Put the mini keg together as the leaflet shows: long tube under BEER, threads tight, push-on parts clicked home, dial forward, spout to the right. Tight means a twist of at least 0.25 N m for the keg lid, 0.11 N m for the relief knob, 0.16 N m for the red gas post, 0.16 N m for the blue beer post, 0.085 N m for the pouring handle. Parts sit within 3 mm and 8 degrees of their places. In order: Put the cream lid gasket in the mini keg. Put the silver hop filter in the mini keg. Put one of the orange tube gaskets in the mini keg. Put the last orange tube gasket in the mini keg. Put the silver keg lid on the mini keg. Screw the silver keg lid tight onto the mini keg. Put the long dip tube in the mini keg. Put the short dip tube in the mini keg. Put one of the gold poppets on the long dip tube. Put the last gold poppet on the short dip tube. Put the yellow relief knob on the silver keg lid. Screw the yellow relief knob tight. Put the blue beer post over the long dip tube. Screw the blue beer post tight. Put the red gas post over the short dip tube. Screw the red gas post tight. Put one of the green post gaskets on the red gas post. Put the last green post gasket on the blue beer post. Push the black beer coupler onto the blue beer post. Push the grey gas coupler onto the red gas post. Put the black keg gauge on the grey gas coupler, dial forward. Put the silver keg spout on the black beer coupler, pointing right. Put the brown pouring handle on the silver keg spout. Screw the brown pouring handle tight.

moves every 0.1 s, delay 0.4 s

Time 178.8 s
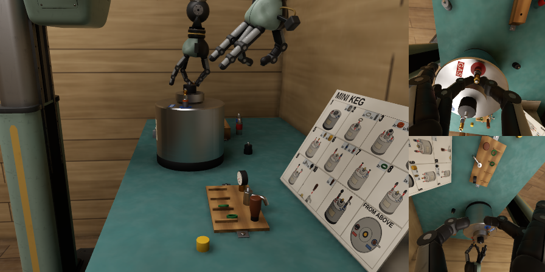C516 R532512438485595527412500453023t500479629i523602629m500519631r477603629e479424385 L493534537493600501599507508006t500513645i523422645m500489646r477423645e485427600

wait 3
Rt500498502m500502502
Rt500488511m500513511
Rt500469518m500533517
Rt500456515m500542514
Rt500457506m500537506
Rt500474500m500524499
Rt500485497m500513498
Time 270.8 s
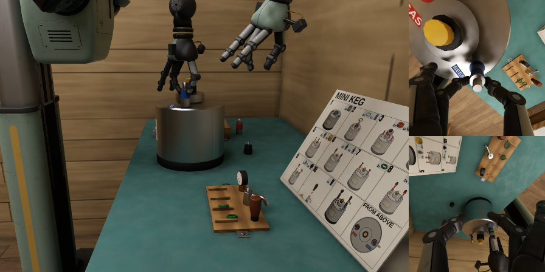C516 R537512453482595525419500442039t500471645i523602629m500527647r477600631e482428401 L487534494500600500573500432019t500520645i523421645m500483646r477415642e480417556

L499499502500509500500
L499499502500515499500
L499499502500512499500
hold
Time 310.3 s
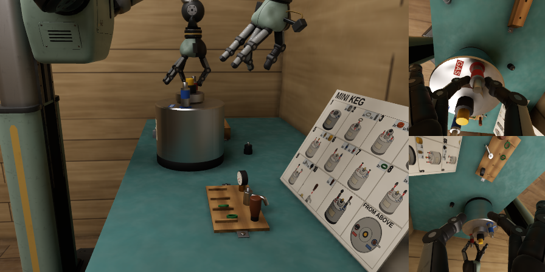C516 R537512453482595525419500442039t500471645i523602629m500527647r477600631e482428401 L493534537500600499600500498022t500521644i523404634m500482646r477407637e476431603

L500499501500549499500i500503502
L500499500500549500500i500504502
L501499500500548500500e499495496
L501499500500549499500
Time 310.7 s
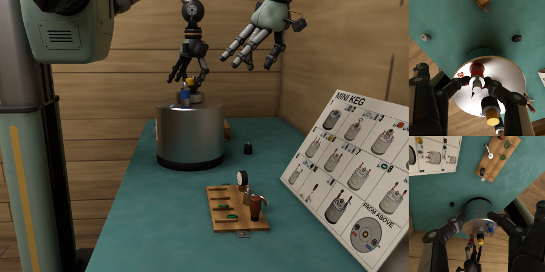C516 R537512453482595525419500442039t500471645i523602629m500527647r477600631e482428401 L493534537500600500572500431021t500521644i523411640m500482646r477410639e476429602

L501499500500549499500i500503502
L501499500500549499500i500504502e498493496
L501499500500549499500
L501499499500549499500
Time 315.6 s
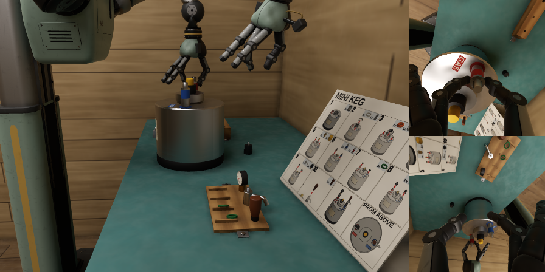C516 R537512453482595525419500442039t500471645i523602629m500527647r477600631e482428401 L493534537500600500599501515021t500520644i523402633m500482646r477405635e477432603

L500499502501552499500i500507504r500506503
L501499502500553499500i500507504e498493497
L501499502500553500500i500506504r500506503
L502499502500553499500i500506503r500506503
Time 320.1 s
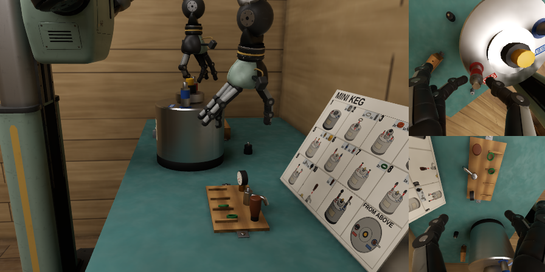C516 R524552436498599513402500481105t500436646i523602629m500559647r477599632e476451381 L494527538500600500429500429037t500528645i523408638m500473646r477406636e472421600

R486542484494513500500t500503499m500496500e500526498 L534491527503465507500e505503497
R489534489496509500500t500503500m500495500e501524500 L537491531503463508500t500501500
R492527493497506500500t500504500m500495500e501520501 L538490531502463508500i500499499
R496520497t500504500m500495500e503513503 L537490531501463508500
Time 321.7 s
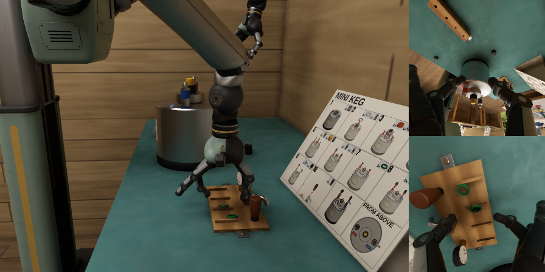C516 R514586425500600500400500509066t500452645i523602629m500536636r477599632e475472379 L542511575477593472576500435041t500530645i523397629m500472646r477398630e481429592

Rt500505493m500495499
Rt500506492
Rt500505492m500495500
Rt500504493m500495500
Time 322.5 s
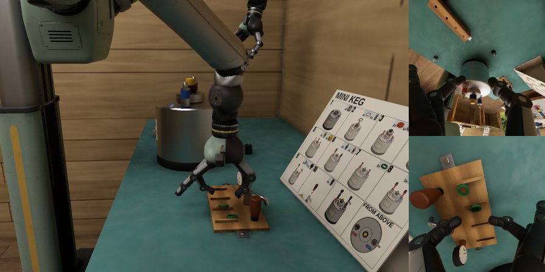C516 R514586425500600500400500509042t500465631i523602629m500525631r477599632e475472379 L542512575477593473576500435041t500530645i523397629m500472646r477398630e481429592

Rt500503500m500495500
Rt500505500m500495500
Rt500507500m500495500
Rm500495500
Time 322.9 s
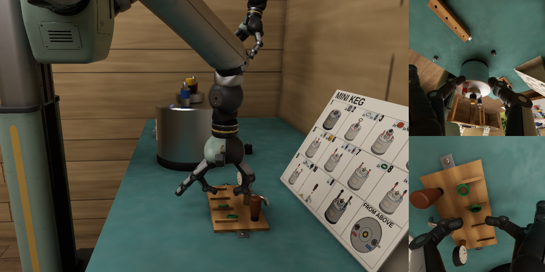C516 R515586425500600500400500509033t500469629i523602629m500519631r477599632e475472379 L542512575477593473576500435041t500530645i523397629m500472646r477398630e481429592

Rt500506500m500495500
Rt500505500m500496500
Rt500505500
Rt500505500
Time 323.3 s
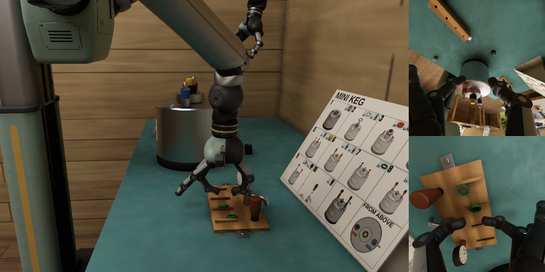C516 R515586425500600500400500509021t500475629i523602629m500513631r477599632e475472379 L542512575477593473576500435041t500530645i523397629m500472646r477398630e481429592

Rt500506499
Rt500506499
R499498501t500506499 L497500500
Rt500505500
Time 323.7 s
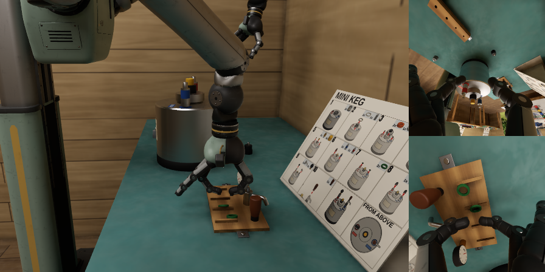C516 R515586425500600500400500509014t500479630i523602629m500510631r477599632e475472379 L542512575477593473576500435041t500530645i523397629m500472646r477398630e481429592

Rt500500499m500499500
Rt500502498i500498502m500495497r500502498
Rt500501500i500501500m500500501r500504497
R499500498500499500500t500501500m500499499
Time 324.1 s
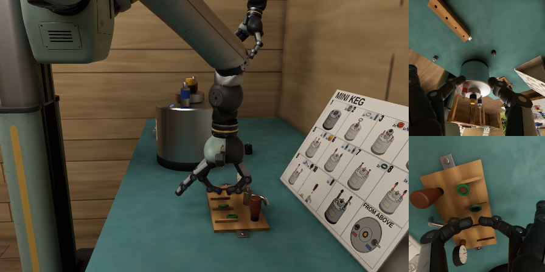C516 R514586425500600500400500509007t500486629i523602629m500510630r477599632e475472379 L542512575477593473576500435041t500530645i523397629m500472646r477398630e481429592

R500501495500496500500t500504499i500496503m500495498r500501499
R500504490500491499500t500502501i500499500m500502501r500502498
R500507485500486499500i500503497
R500509485500486500500t500500501i500505495m500504502e497507498
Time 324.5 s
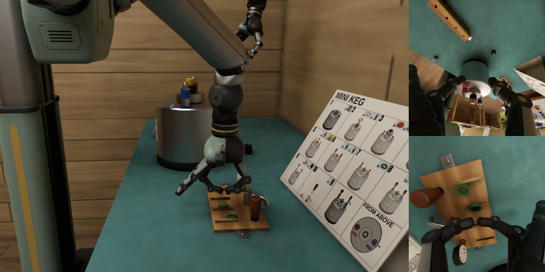C516 R515586425500600500400500509004t500487628i523603629m500508630r477601631e475472379 L542512575477593473576500435041t500530645i523397629m500472646r477398630e481429592

R500509490500492500500e498510499
R499509495500497500500i500502498e499509500
R499508499
R500505502
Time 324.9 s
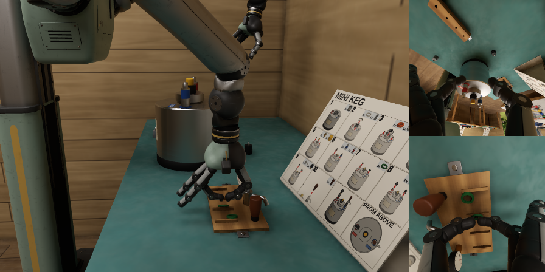C516 R515590419500600500401500490004t500488629i523599632m500510631r477603629e473473377 L542512575477593473576500435041t500530645i523397629m500472646r477398630e481429592

R499502505i500502498 L498500501
R499499508i500505496
R498499509
R498499509
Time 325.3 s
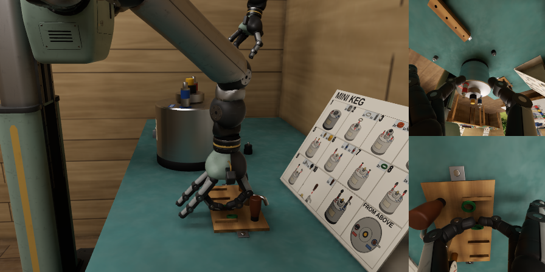C516 R515593419500600500401500489004t500488629i523598633m500510631r477603629e473476377 L542512575477593473576500435041t500530645i523397629m500472646r477398630e481429592

R498499509
R498500509i500502498
R499501508
R499498506
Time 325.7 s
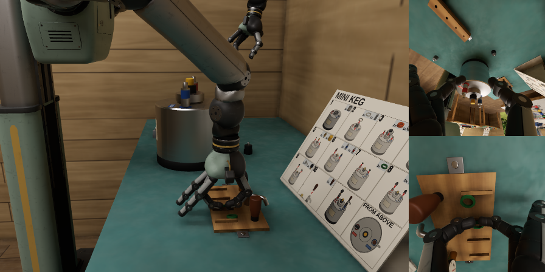C516 R515593422500600500401500489004t500488629i523601631m500510631r477603629e474476379 L542512575477593473576500435041t500530645i523397629m500472646r477398630e481429592

R499494503i500502498
R499489501t500496500i500503497m500504500
R499485500t500493500m500507500
R499484501t500490501m500510500
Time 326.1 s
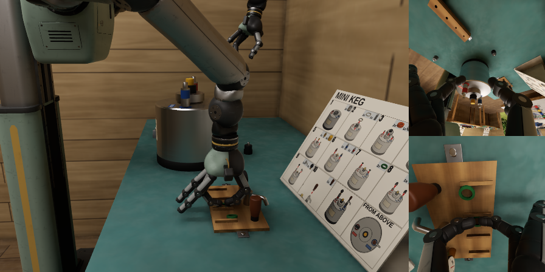C516 R515593425500600500401500489004t500488629i523600631m500510631r477603629e476477380 L542512575477593473576500435041t500530645i523397629m500472646r477398630e481429592

R499487500t500489501m500510500
R499492500
R499496500
Rt500498500m500502500
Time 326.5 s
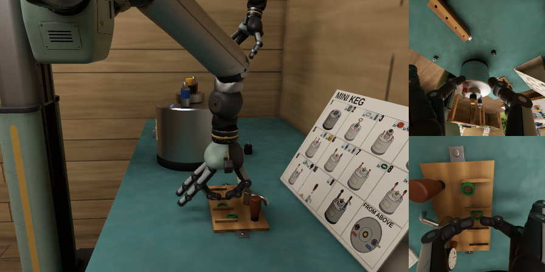C516 R515588425500600500401500489015t500483629i523601631m500516631r477603629e475474379 L542512575477593473576500435041t500530645i523397629m500472646r477398630e481429592

Rt500499499
R500499501
hold
hold
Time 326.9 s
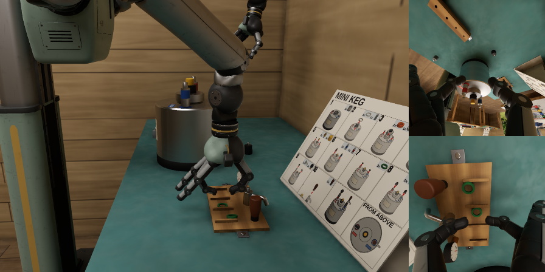C516 R514586425500600500401500489030t500475629i523601631m500523631r477603629e474473378 L542512575477593473576500435041t500530645i523397629m500472646r477398630e481429592

hold
R498496501500504500500t500499501m500501500
R498494503500509500500
R498497504500513500500t500499500
R497502505500515500500t500499500m500501500
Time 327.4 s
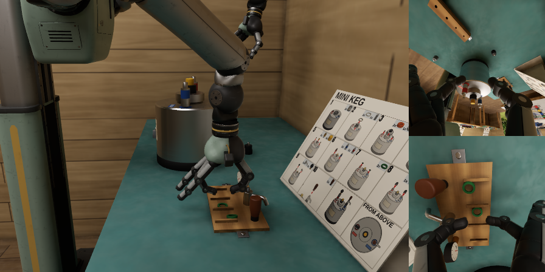C516 R515586425500600500401500489030t500475628i523601631m500523631r477603629e474473378 L542512575477593473576500435041t500530645i523397629m500472646r477398630e481429592

R498507503500510500500
R499510501
R499507500
hold
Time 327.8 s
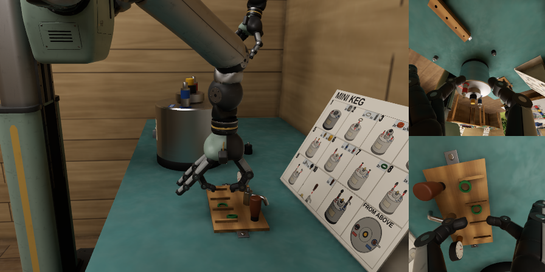C516 R514586427500600500400500509032t500474629i523601631m500524631r477603629e474474378 L542512575477593473576500435041t500530645i523397629m500472646r477398630e481429592

hold
hold
hold
R498503501
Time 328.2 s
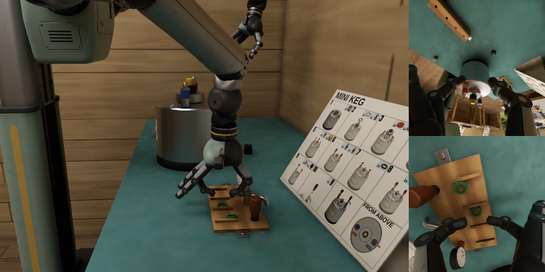C516 R514588427500600500400500510033t500474629i523601631m500524631r477603629e475476379 L542512575477593473576500435041t500530645i523397629m500472646r477398630e481429592

R498508501e505503505
R498511500e506503506
R499512500
R499510500
R499506501
R499502500
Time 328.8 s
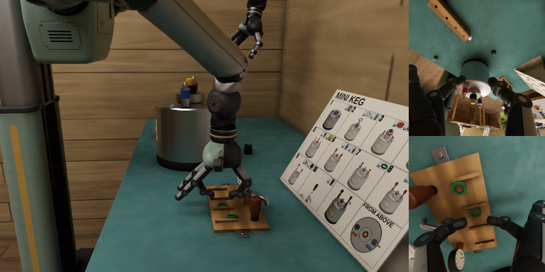C516 R514591427500600500400500510033t500474629i523601631m500524631r477603629e476476380 L542512575477593473576500435041t500530645i523397629m500472646r477398630e481429592

R499500500
hold
Rt500502500i500502498m500498500
Ri500501499m500497499r500499501
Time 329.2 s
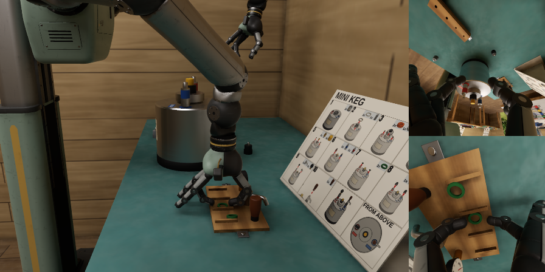C516 R514595427500600500400500510033t500474629i523601631m500524631r477603629e476478381 L542512575477593473576500435041t500530645i523397629m500472646r477398630e481429592

Ri500502498m500498500r500499500
R499501500t500501499i500502498m500498499r500499501
R499502500t500501500i500503497m500499500r500501499
Rt500504500m500495500
hold
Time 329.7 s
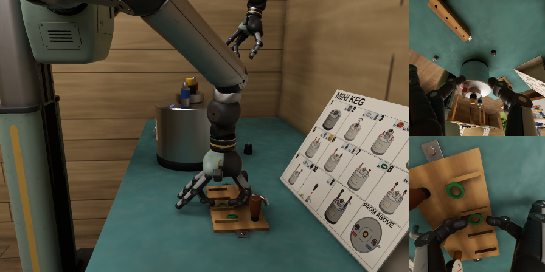C516 R514595427500600500400500510029t500476629i523600632m500522630r477601630e476478381 L542512575477593473576500435041t500530645i523397629m500472646r477398630e481429592

hold
Rt500503500m500496500
Rm500496501
R498500500t500503501m500496501
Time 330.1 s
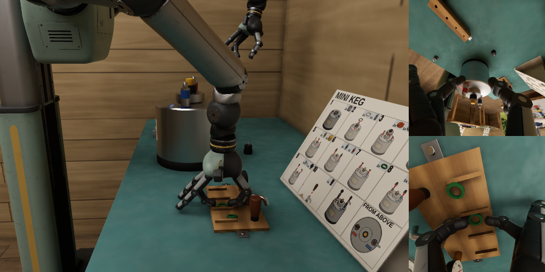C516 R514595427500600500400500510023t500478628i523599632m500519630r477603629e476478381 L542512575477593473576500435041t500530645i523397629m500472646r477398630e481429592

Rt500499500i500503497m500499499r500499501
Rt500501499i500501499m500496498r500496504
Ri500498502m500496497r500494505
R499500500t500503499i500497503m500495498r500494505
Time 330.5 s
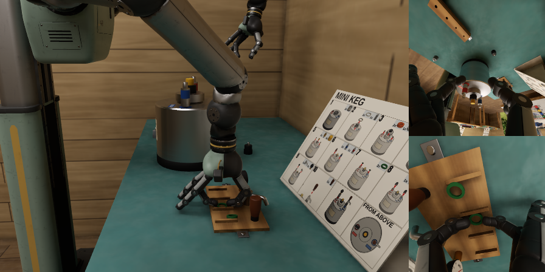C516 R514595427500600500400500510019t500480629i523599632m500516631r477603629e476478381 L542512575477593473576500435041t500530645i523397629m500472646r477398630e481429592

Ri500497503r500494505
Ri500497502r500494505
Rr500494505
Ri500498502r500498502
R499499500t500503499i500496503
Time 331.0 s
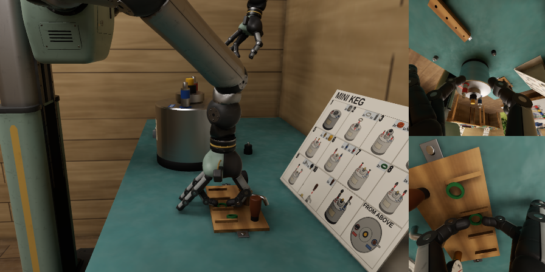C516 R514595427500600500400500510018t500480628i523595635m500516630r477597634e476478381 L542512575477593473576500435041t500530645i523397629m500472646r477398630e481429592

R499496500
R499493500i500498501m500495498
R499491501
R499489501t500504499i500499501m500494498r500500499
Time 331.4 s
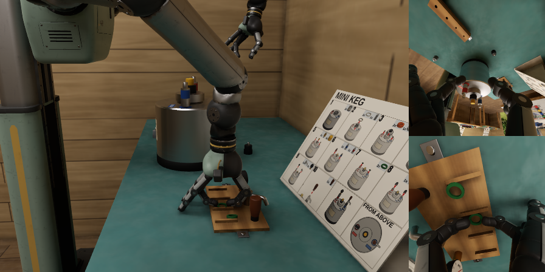C516 R514595427500600500400500510018t500480628i523593637m500515630r477592638e476478381 L542512575477593473576500435041t500530645i523397629m500472646r477398630e481429592

R500489501i500495503r500499501
R500491501
R499495500t500505498i500498501r500500499
Ri500498501r500499500
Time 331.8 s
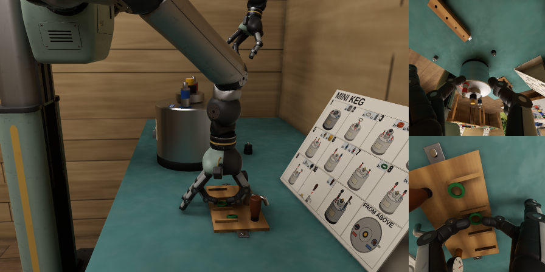C516 R514592427500600500400500510018t500480629i523590639m500515630r477591639e476477380 L542512575477593473576500435041t500530645i523397629m500472646r477398630e481429592

Ri500497501r500498501
Rm500493497r500494503
R499498501i500497502
R499492501i500496502r500495503
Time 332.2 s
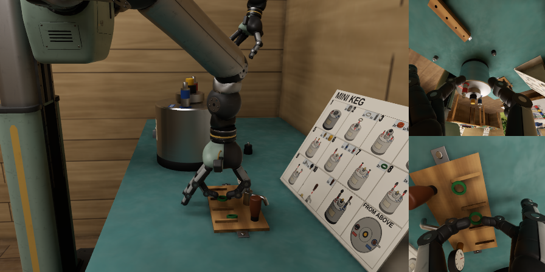C516 R514590427500600500400500510017t500480629i523586642m500515631r477589640e475476379 L542512575477593473576500435041t500530645i523397629m500472646r477398630e481429592

R499483501r500495502
R499469503i500498500
R499457507i500499500r500497501
R500452514i500499500r500498501e503479502 Le503503496
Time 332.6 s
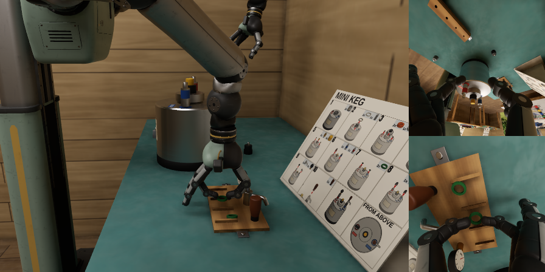C516 R514588427500600500400500510017t500480629i523582644m500515631r477583643e475475379 L542512575477593473576500435041t500530645i523397629m500472646r477398630e481429592

R500452520e508477507
R501454526499501500500e513477512
R501457532e518472519
R501464538500502501500e522465527
